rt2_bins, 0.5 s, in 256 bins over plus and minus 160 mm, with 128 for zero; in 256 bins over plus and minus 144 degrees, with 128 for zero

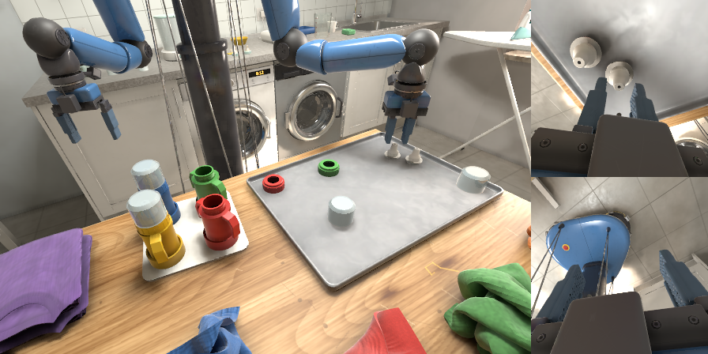R 289 -250 146, 0 0 -100, 0 -100 0, 94. L 310 542 66, 0 0 -100, -23 -97 0, 32. Base. Camera 928 167 423, -81 1 -58, 7 100 -7

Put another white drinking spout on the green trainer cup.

0 128 128 128 128 128 128 0 128 128 114 128 128 128 169 128 128 128
